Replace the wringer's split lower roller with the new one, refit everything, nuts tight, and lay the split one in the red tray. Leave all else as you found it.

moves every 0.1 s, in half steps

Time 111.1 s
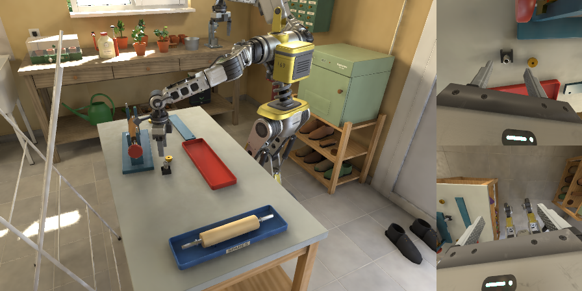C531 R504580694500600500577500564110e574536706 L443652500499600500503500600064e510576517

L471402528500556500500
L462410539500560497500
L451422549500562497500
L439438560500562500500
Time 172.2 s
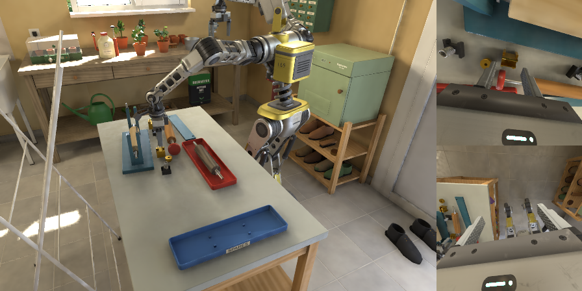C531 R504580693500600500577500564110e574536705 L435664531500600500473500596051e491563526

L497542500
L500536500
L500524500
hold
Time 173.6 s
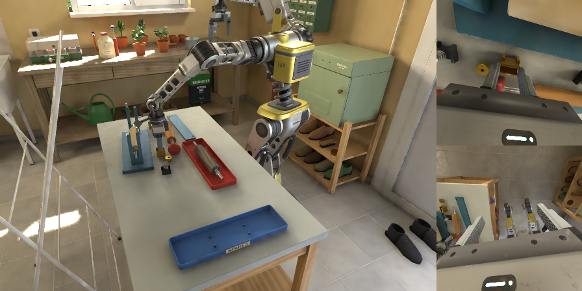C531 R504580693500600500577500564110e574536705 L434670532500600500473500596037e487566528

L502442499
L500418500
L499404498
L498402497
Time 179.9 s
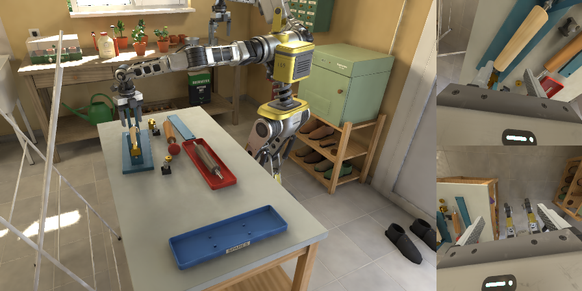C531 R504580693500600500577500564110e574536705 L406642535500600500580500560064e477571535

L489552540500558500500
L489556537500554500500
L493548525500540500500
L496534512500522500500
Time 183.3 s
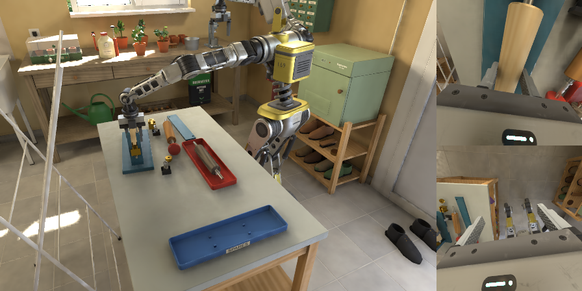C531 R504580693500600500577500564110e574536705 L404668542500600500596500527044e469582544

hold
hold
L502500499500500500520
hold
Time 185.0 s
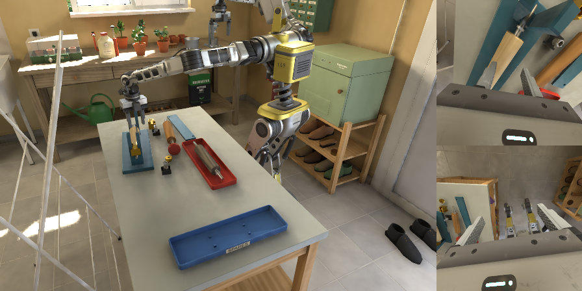C531 R504580693500600500577500564110e574536705 L406652554500600500579500561051e473575539

L508496560502438499500
L507498559502436499500
L506500557500436500500
L507502559500438500500
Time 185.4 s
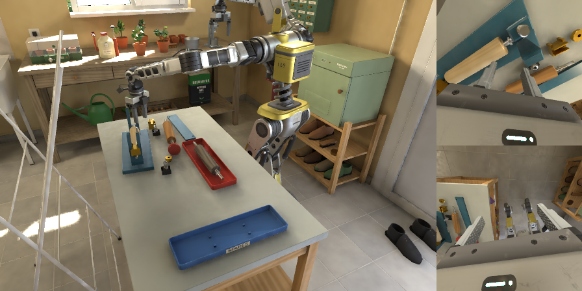C531 R504580693500600500577500564110e574536705 L407652567500600500542500591051e472576540

L507502559500438500500
L507504559500438500500
L508506563500438500500
L509510572500438500500
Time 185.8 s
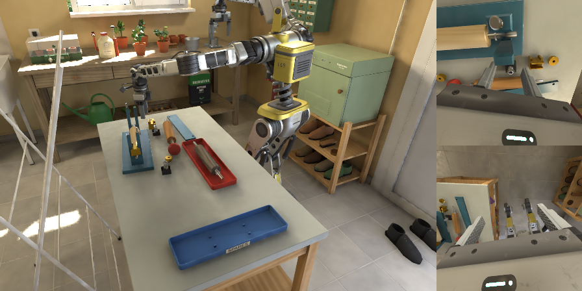C531 R504580693500600500577500564110e574536705 L409653580500600500496501600051e469580544

L509514582501440502500
L511520585500462500500
L510526581500484500500
L506528557
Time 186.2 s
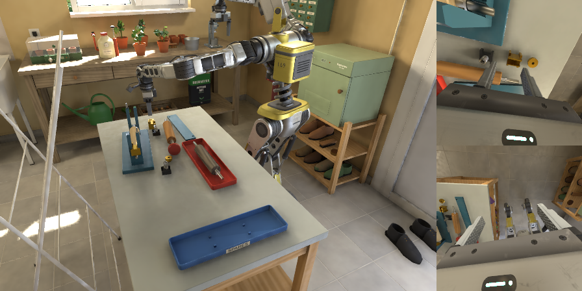C531 R504580693500600500577500564110e574536705 L411658598500600500473500596051e465586551

L502524528
L501514509
hold
hold
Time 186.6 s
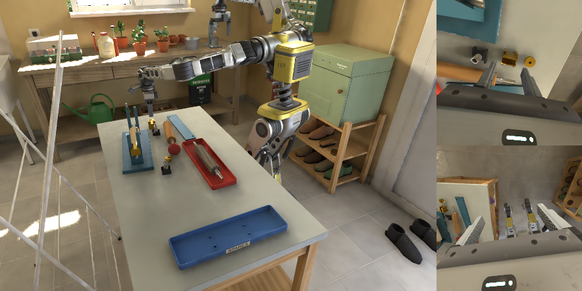C531 R504580693500600500577500564110e574536705 L411660600500600500473500596051e464588553

L500512500
L500526500
L500538500
L500542500
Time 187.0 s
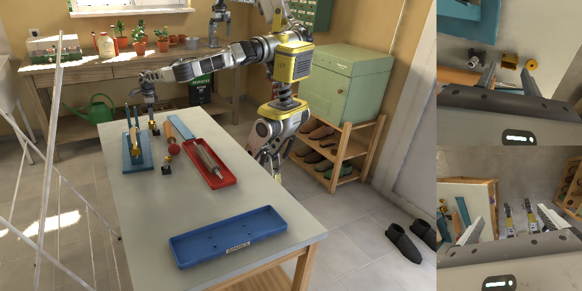C531 R504580693500600500577500564110e574536705 L411666600500600500473500596051e463590554

L500536500e495506511
L500524500
L500510500
hold
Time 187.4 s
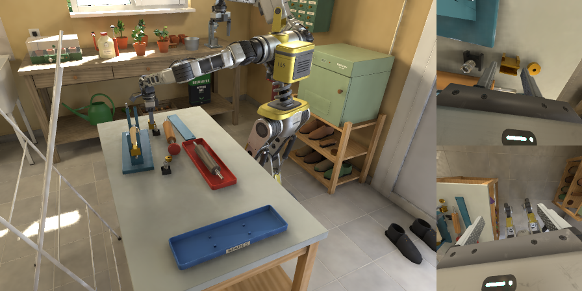C531 R504580693500600500577500564110e574536705 L412671600500600500473500596051e463591556

hold
L500500500502500499460
L500500500502500499460
L499500498500500500460
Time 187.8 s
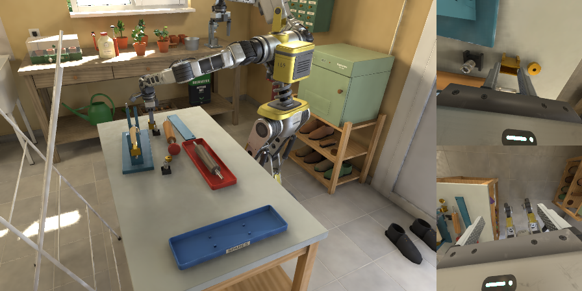C531 R504580693500600500577500564110e574536705 L412671600500600501473499596037e463591556

L500500500498500501490
L500500500500500500490
L500500500500500500490
hold
hold
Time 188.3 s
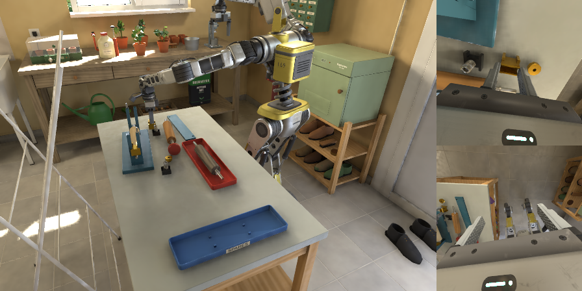C531 R504580693500600500577500564110e574536705 L412671600500600500473500596037e463591556

L500486500
L500468500
L496440498
L495416493
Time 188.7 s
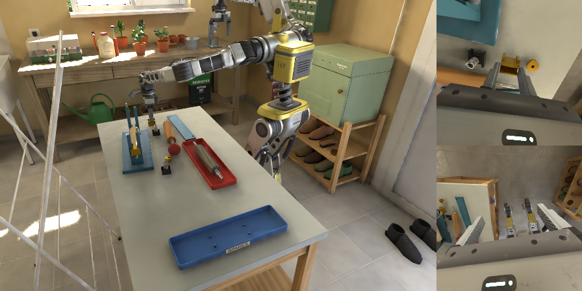C531 R504580693500600500577500564110e574536705 L411664600500600500473500596037e463589554

L491402487
L487400482
L484402474
L480404465
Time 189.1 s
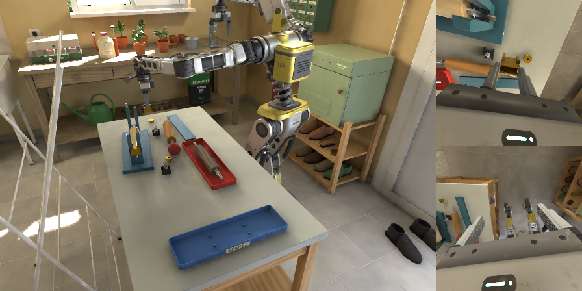C531 R504580693500600500577500564110e574536705 L409643596500600500473500596037e465583550

L474408457
L470414450
L465422444
L461434437
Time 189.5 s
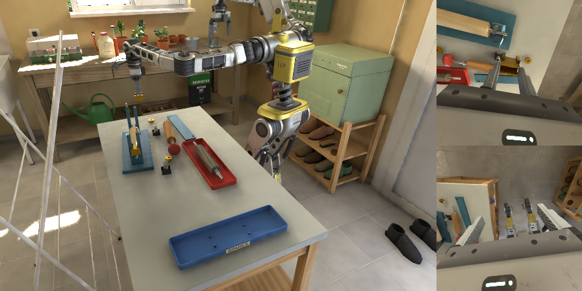C531 R504580693500600500577500564110e574536705 L402624585500600500473500596037e465581551

L462460439
L469488449
L480510468
L490520485
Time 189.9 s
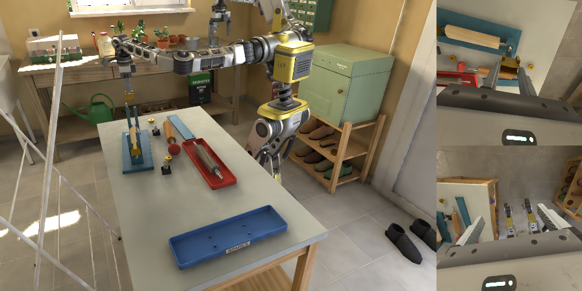C531 R504580693500600500577500564110e574536705 L396620574500600501473500596037e463581554

L497514495
hold
hold
L501514502
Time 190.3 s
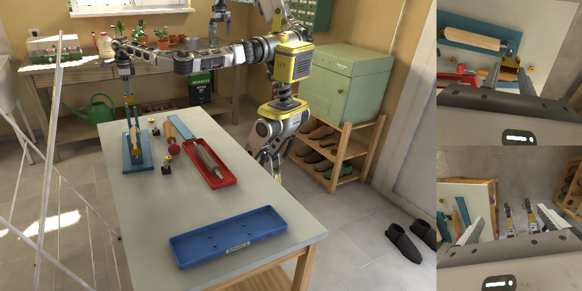C531 R504580693500600500577500564110e574536705 L395622573500600500473500596037e463581553

L501528502
L501538502
L500544500
L500550500
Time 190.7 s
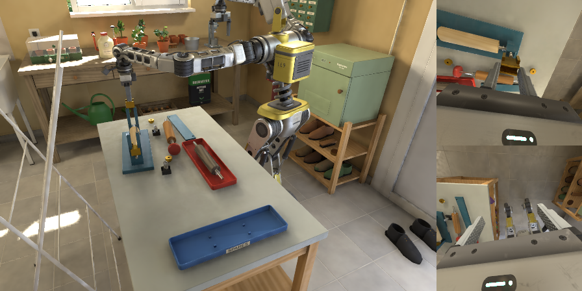C531 R504580693500600500577500564110e574536705 L395630574500600500473500596037e464582552

L500554500
L500560500
L500566500
L500566500
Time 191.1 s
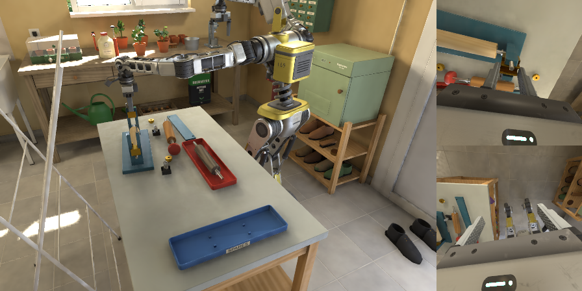C531 R504580693500600500577500564110e574536705 L395644574500600500473500596037e464585552

L500558500
L500542500
L500524500
L500508500
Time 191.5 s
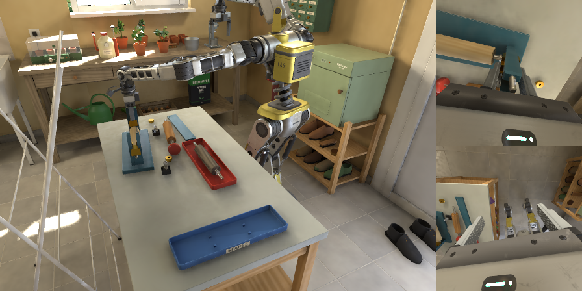C531 R504580693500600500577500564110e574536705 L395654574500600500473500596037e464587553

L500500500
hold
hold
L500500500500500500514
hold
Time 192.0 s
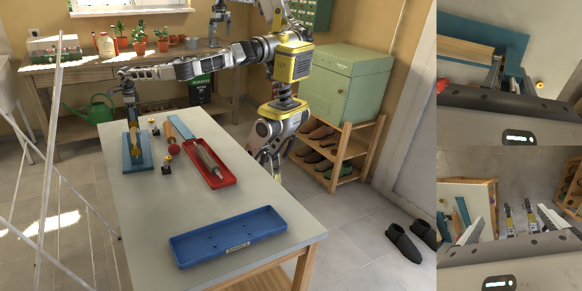C531 R504580693500600500577500564110e574536705 L395654574500600500473500596050e464587553

hold
hold
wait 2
L500486500
L500470500
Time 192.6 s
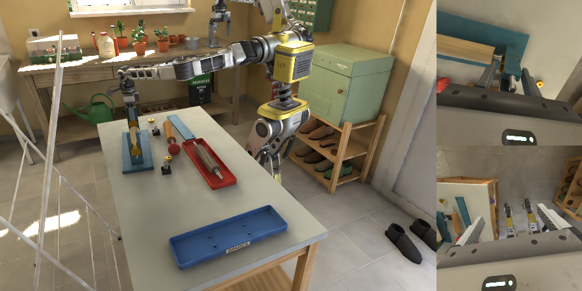C531 R504580693500600500577500564110e574536705 L395652574500600500473500596051e464587553

L500446500
L502428499
L502428499500502500500
L506440498500506500513
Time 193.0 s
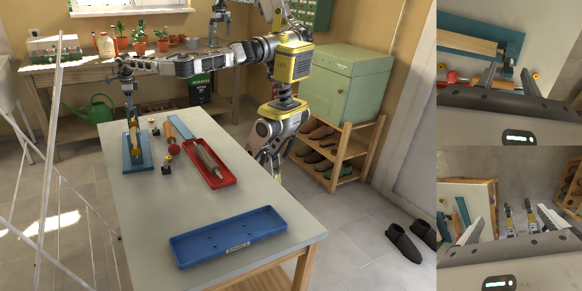C531 R504580693500600500577500564110e574536705 L395638574500600500474500597051e464584552

L524462495500518500500
L546482492499534498500
L562500488500548497500
L568512489500556497500e541462444
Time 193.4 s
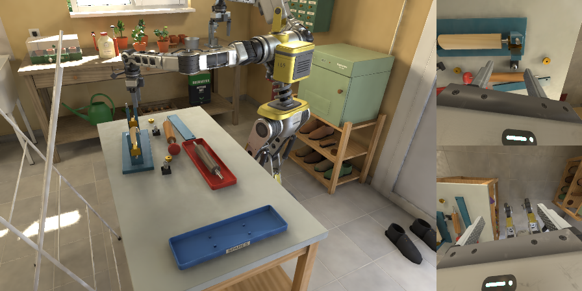C531 R504580693500600500577500564110e574536705 L406634572500600500503500600064e470577543

L564516489502558499500e540472452
L559518490502560499500e537476462
L556520490499560498500e532474470
L555522491499560498500
